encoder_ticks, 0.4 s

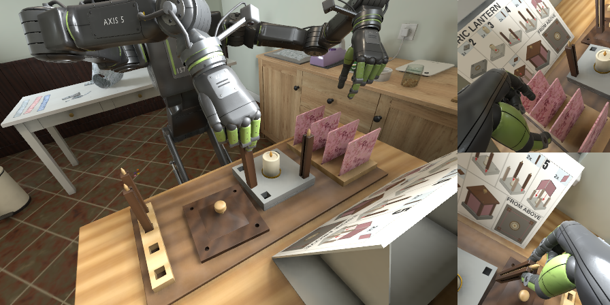R joints 110 24 -103 73 91 -67 53, 617 -90 1051, -14 14 -98, 99 0 -14, 5, tips 15 30 124, 16 56 125, 7 45 63, -10 43 56, -22 42 51. L joints 67 51 -40 88 86 -82 2, 544 262 1034, -11 -21 -97, -86 50 -1, 35, tips 15 -12 125, 15 -81 125, 6 -43 74, -10 -40 66, -21 -39 59. Torso joints 391. Base. Camera 911 -247 1277, -75 31 -59, 46 88 -12
3298,2322,872,2873,3085,1291,2654,5,15,30,124,16,56,125,7,45,63,-10,43,56,-22,42,51,2808,2633,1591,3046,3027,1114,2074,35,15,-12,125,15,-81,125,6,-43,74,-10,-40,66,-21,-39,59,391,0,0,2048

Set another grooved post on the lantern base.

3256,2271,863,2847,3063,1327,2692,0,20,64,109,23,24,108,7,45,63,-10,44,55,-21,42,51,2809,2633,1592,3048,3027,1114,2075,36,15,-11,124,15,-82,125,6,-44,73,-10,-41,65,-21,-39,59,391,0,0,2048
